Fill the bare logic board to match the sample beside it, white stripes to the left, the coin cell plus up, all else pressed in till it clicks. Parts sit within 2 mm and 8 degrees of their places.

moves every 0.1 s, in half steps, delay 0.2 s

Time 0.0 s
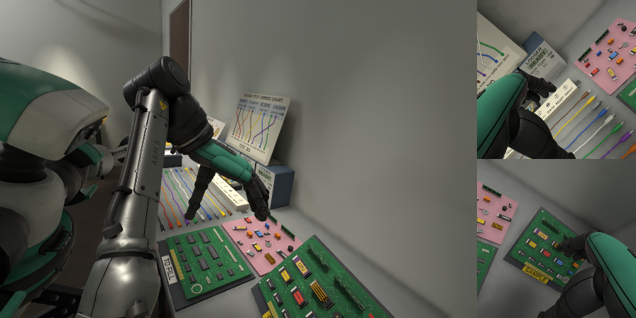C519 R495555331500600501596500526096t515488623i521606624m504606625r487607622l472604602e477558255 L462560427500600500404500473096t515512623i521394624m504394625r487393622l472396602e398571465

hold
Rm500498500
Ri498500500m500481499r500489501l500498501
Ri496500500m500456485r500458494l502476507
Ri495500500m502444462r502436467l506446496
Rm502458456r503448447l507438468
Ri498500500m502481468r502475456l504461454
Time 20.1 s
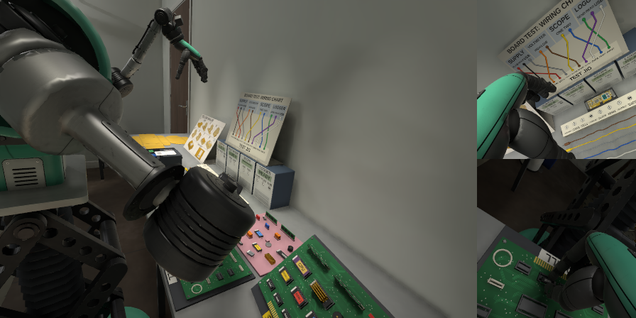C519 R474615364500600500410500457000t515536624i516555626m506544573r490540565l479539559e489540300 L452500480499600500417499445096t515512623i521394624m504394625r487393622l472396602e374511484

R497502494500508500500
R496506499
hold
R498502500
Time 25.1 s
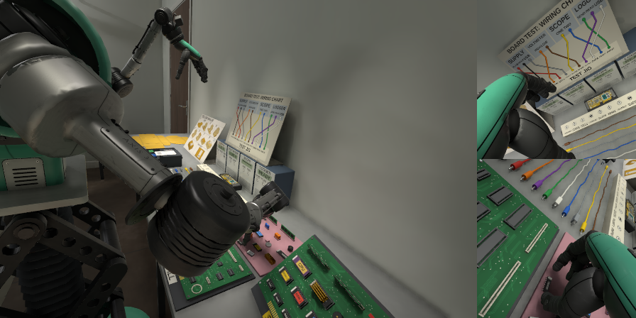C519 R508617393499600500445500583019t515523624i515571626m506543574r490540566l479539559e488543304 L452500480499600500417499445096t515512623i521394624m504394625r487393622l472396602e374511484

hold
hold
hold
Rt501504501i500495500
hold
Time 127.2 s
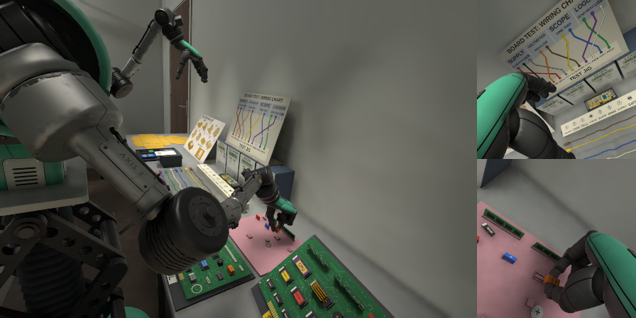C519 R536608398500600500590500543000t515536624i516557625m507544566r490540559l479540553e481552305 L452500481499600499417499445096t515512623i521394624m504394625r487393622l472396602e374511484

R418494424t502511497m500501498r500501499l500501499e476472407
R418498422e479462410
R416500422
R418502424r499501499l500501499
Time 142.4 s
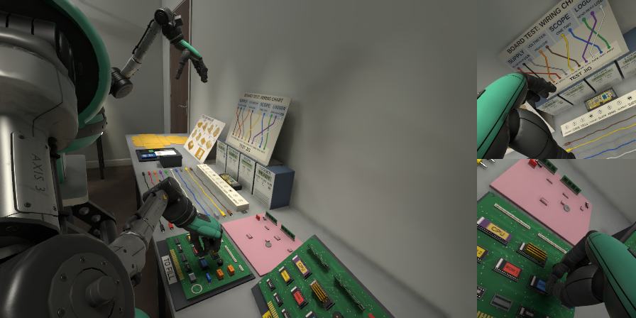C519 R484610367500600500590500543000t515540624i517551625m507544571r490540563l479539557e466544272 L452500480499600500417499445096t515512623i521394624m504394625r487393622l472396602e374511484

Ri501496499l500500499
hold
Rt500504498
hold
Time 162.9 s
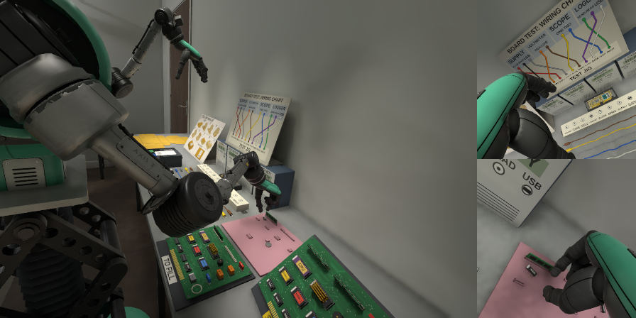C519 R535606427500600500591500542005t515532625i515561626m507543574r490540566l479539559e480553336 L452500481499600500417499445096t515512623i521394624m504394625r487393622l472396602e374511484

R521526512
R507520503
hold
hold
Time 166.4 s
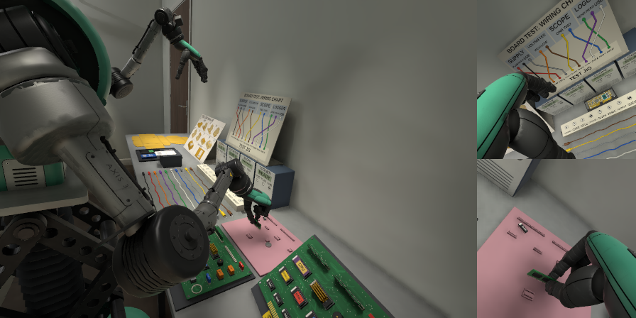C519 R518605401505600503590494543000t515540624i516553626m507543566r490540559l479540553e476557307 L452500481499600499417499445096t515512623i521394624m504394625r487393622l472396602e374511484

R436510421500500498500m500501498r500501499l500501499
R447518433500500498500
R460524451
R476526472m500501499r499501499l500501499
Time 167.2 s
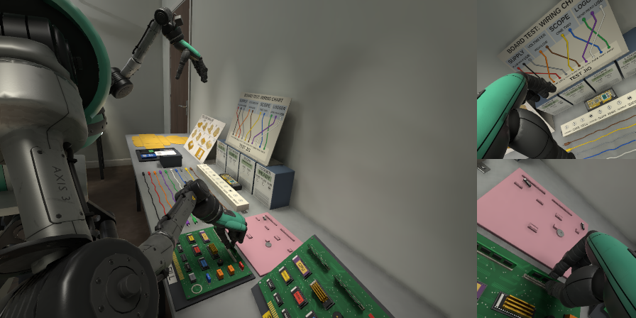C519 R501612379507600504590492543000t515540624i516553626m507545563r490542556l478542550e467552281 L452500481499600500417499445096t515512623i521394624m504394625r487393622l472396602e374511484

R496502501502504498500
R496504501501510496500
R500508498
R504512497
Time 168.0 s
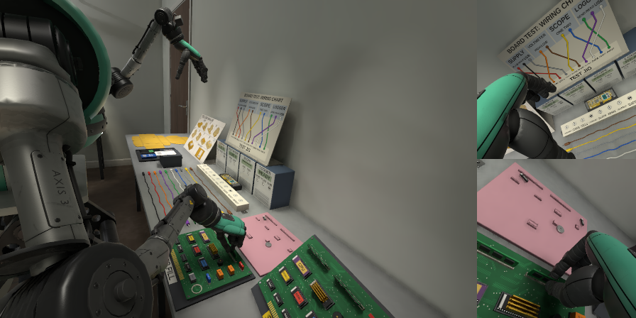C519 R502615379510599504592490539000t515540624i516553626m507545563r490542556l478542550e466554282 L452500480499600500417499445096t515512623i521394624m504394625r487393622l472396602e374511484

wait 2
R498502500t502509497i502490497r500501500
R498500500t501503499i501497499
R498498500t500499500i500501500r500499500
R500498500t500499500r500499500
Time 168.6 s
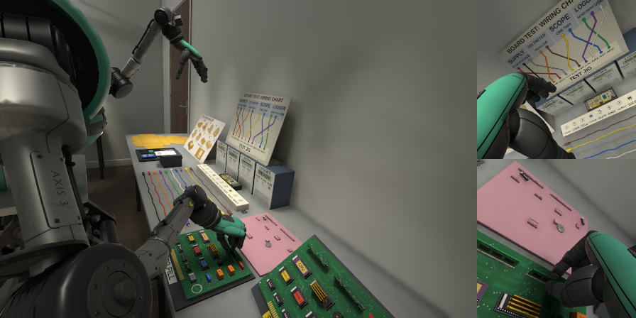C519 R502615379510599504592489539000t515540624i516554626m507545563r490542556l478542550e466554282 L452500480499600500417499445096t515512623i521394624m504394625r487393622l472396602e374511484

R500496500t500498500i499501500
R500492500t500498500i500502500
R500486500t500494500i499506499m500500502r500500501l500499501
R502482500500502500500t500492500i499509499r500499504l500499503
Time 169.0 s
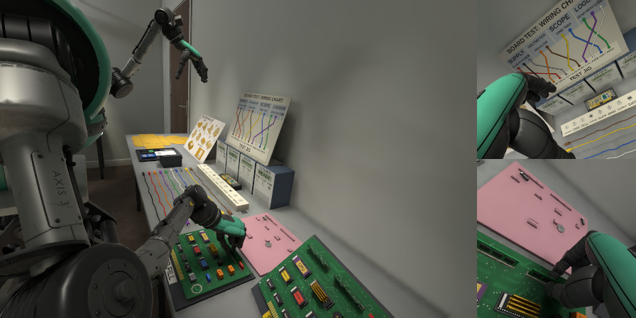C519 R502615379509599504592490539000t515538625i516556626m507545563r490542556l478542550e466554282 L452500481499600500417499445096t515512623i521394624m504394625r487393622l472396602e374511484

R508472500500512500500i499507500m500499505l501498506e507500507
R517464505500524500500m500498508r500499507l500500504e508510521
R538466509500538502500m500499505l500499502
R559476513499550504500r500500504l500500502
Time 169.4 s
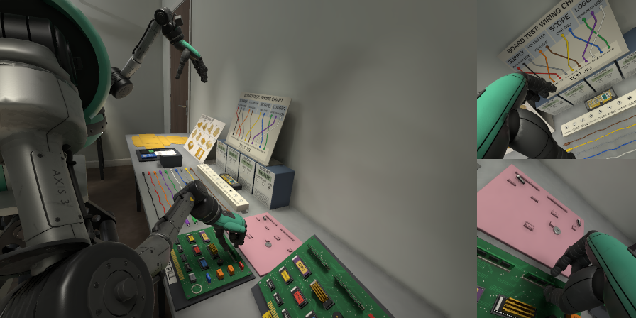C519 R503610379510599504594490533009t515530625i515564626m507545566r490541560l478540555e467554284 L452500480499600500417499445096t515512623i521394624m504394625r487393622l472396602e374511484

R572486515499556504500m499500502r500500502
R576492514499554504500r500500502
R567496512499544504500l501500502
R555498510500532502500m500500502
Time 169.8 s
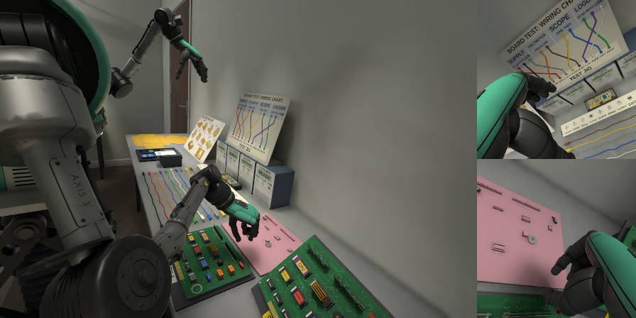C519 R515606381507600501600493498009t515529624i515564626m506543571r490540565l478540557e468561299 L452500480499600500417499445096t515512623i521394624m504394625r487393622l472396602e374511484

R540500507500518500500m500500502
R529500505l500499501
R515500501
R506500501
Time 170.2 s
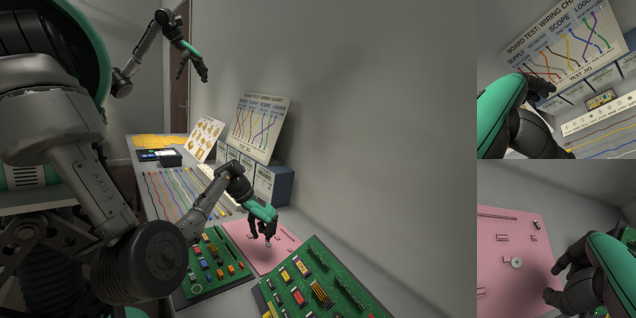C519 R525606383505600499598495479009t515529624i515564626m506543573r490540566l479540559e470562307 L452500481499600500417499445096t515512623i521394624m504394625r487393622l472396602e374511484

hold
hold
R498500498
R495500497 L495500497 B502500500
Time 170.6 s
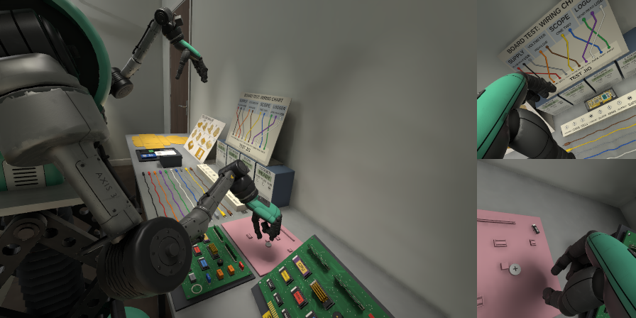C519 R527606384505600499598495479009t515529624i515564626m506543574r490540566l478539559e470562308 L452500480499600500417499445096t515512623i521394624m504394625r487393622l472396602e374511484

R489500494e502496489 L488500492 B506500500
R484500491 L486500490 B509500500
R484500489 L486502490 B511500500
R481500487 L482502489 B512500500
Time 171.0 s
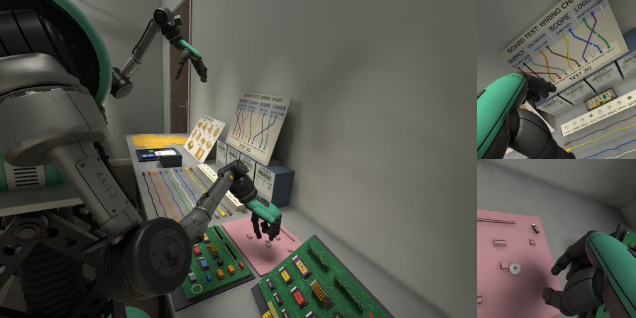C519 R526605384506600499598494479009t515529624i515564626m506543574r490540566l478539559e472562307 L451500480500600500417500445096t515512623i521394624m504394625r487393622l472396602e375511486

R481500487 L479498488 B512500500
R484500489 L484498489 B509500500
R488500492 L489498494 B506500500
hold
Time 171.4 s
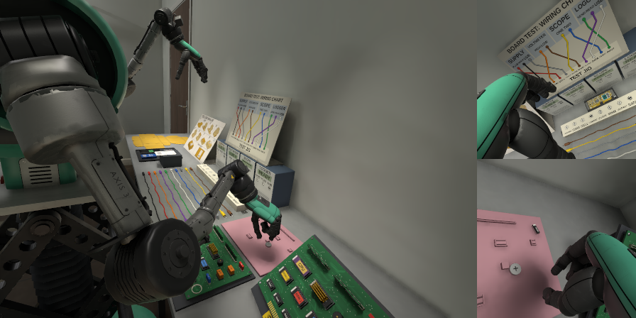C519 R527606384505600499598495479009t515529624i515564626m506543574r490540566l478539559e474562307 L452500480500600500417499445096t515512623i521394624m504394625r487393622l472396602e375511488

L495498497
hold
hold
hold
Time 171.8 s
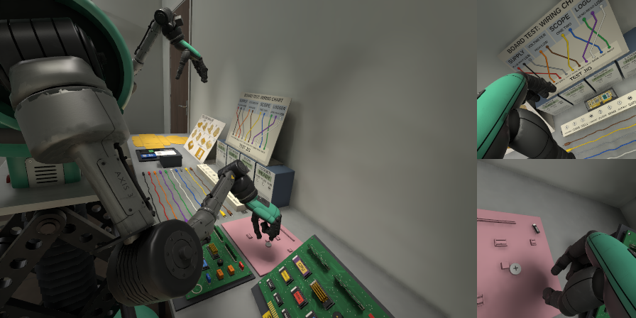C519 R527606384505600499598495479009t515529624i515564626m506543574r490540566l478539559e474562306 L452500481499600500417499445096t515512623i521394624m504394625r487393622l472396602e376511489

R511500502
R523498504500502500500
R538498505500512500500
R549498509500524502500
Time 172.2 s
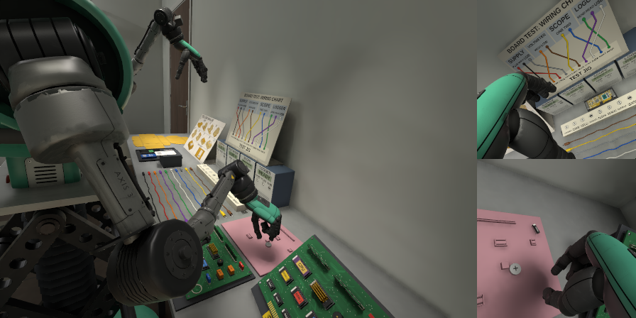C519 R528606384505600499598495479009t515529624i515564626m506543574r490540566l478539559e475562307 L452500480499600500417499445096t515512623i521394624m504394625r487393622l472396602e376511489

R563500512501538504500
R574502512503550504500
R580504513503554504500
R576506514503554504500
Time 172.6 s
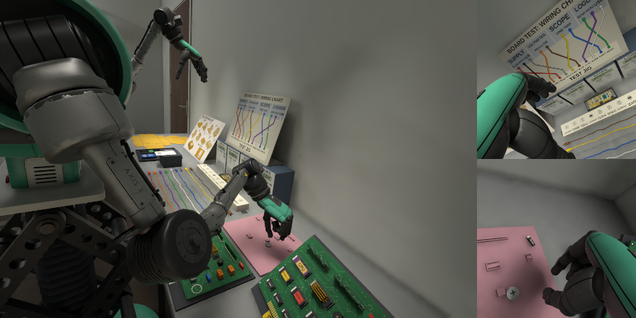C519 R537606386503600499593496463009t515529624i515564626m506543574r490540566l478539559e477562316 L452500480499600500417499445096t515512623i521394624m504394625r487393622l472396602e376511489

R565510512502546502500
R548516507500532500500
R527522503500518500500
R513522502
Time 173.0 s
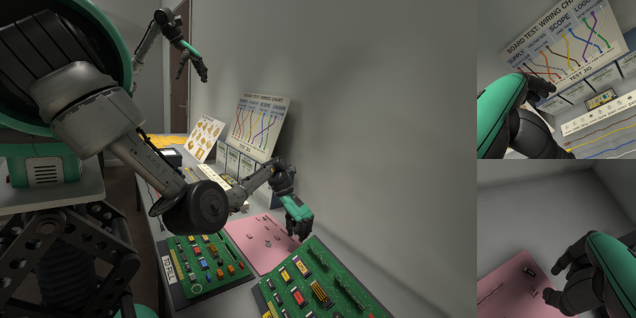C519 R554608389499600500571500430009t515529624i515564626m506543574r490540566l478539559e484556340 L452500480499600500417499445096t515512623i521394624m504394625r487393622l472396602e376511489

R502514500
R500504500
hold
hold
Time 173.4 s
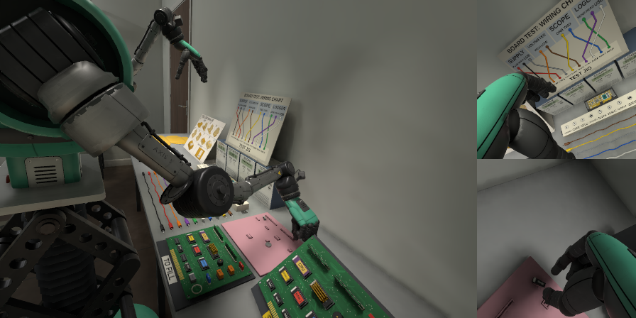C519 R557611390499600500568500426009t515529624i515564626m506543574r490540566l478539559e484554343 L452500480499600500417499445096t515512623i521394624m504394625r487393622l472396602e376511489

R506504499500498498500
R510508500500496498500
R508512500
R502516502
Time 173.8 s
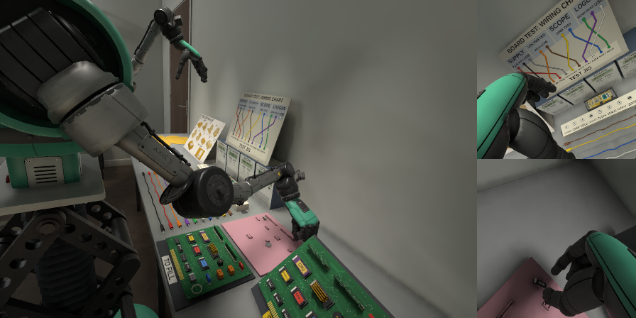C519 R558612390500600500568500427009t515529624i515564626m506543574r490540566l478539559e484554343 L452500480499600499417499445096t515512623i521394624m504394625r487393622l472396602e376511489

R500524500
R500528500
R500524500
R500516500
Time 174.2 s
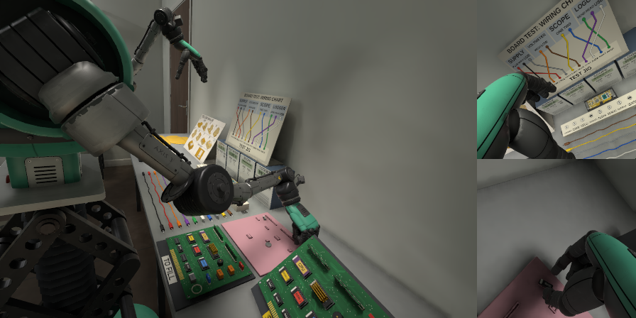C519 R558617390500600500569500428009t515529624i515564626m506543574r490540566l478539559e484554345 L452500480499600500417499445096t515512623i521394624m504394625r487393622l472396602e376511489

R500508500
hold
hold
Rt501500500i500499499
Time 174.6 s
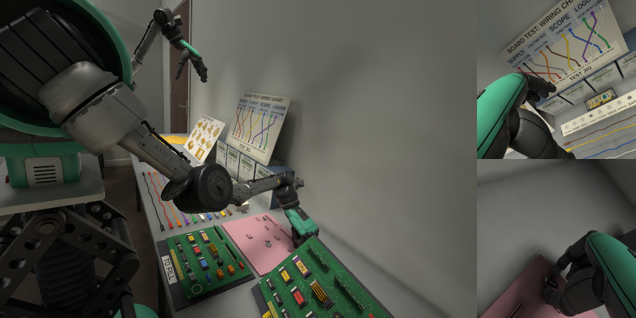C519 R558619390501600500569499428009t515530624i515564626m506543574r490540566l478539559e484554346 L451500480500600500417499445096t515512623i521394624m504394625r487393622l472396602e376511489

Rt501503500i501495500
Rt501505500i501494500
hold
Rt500505500i500493500
Rt500504500i501493499
Rt500504500i501492499
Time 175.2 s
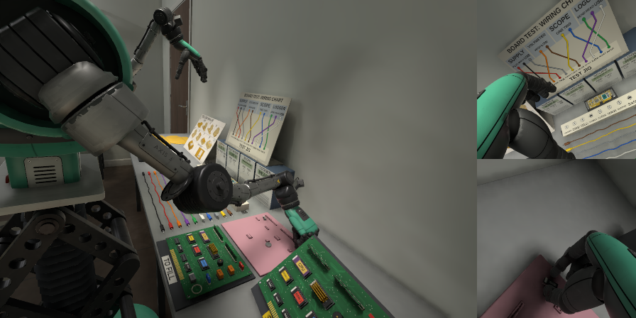C519 R559619390501600500569499428003t515534624i516561626m506543574r490540566l478539559e484554345 L451500480500600500417499445096t515512623i521394624m504394625r487393622l472396602e376511489

Rt500505500i501492499
Rt500501499i501496499
Rr500500499
R498504498m500500499l501500499
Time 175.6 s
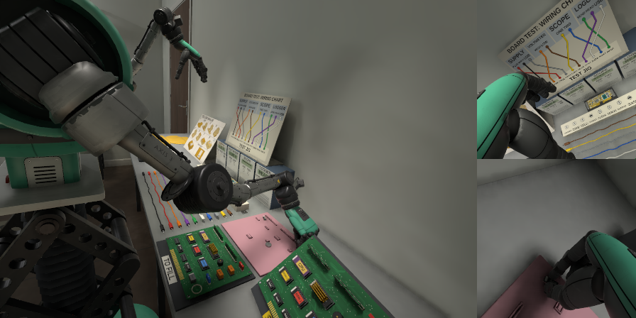C519 R559619390501600500569499428000t515537625i516556627m506543574r490540566l478539559e484554345 L452500480500600500417499445096t515512623i521394624m504394625r487393622l472396602e376511489

R498502500
hold
hold
hold
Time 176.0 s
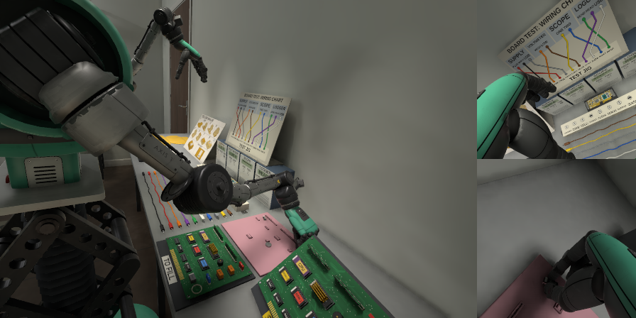C519 R558619390501600500569499428000t515536624i517555626m506543573r490540565l479539558e484554345 L452500480499600500417499445096t515512623i521394624m504394625r487393622l472396602e376511489

hold
R500498500
R500492500
R498482498500498500500
R491466498500492500500
R479456496500482500500e499516449
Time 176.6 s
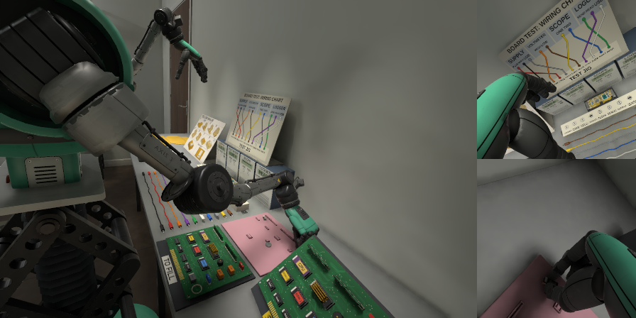C519 R558617390501600500569499428000t515536624i517555626m506543573r490540565l479539558e484554344 L452500480499600499417499445096t515512623i521394624m504394625r487393622l472396602e376511489

R455456490500472500500e488528425
R428466487500466502500e475534411
R410478485500462502500
R401484484498462500500
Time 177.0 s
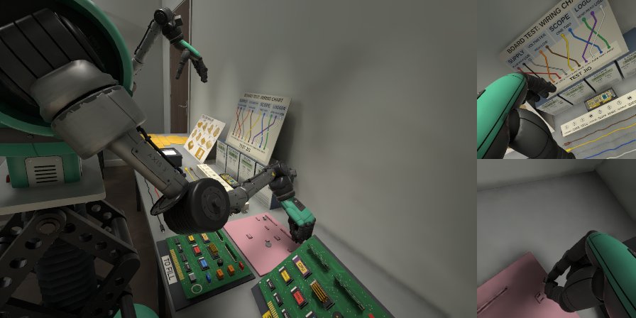C519 R549609388501600500581499441000t515536624i517555626m506543573r490540565l479539558e481560330 L452500480499600499417499445096t515512623i521394624m504394625r487393622l472396602e376511489

R397490483498462502500
R397494483498462502500
R399496481500462502500e470500418
R397498483500462502500e475492421
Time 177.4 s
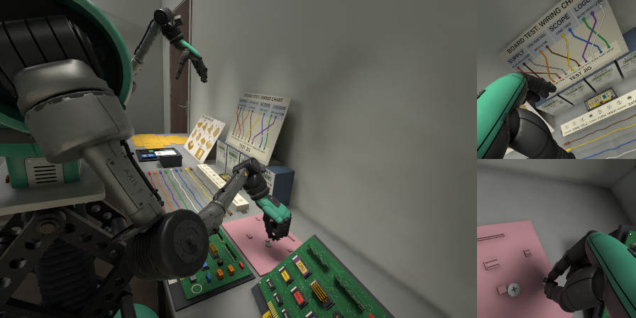C519 R531606385501600500593499462000t515536624i517555626m506543573r490540565l479539558e475563316 L452500480499600499417499445096t515512623i521394624m504394625r487393622l472396602e376511489

R397500483498462502500e476488427
R397502483498462502500e477484431
R399502483500462502500
R399502483500462502500
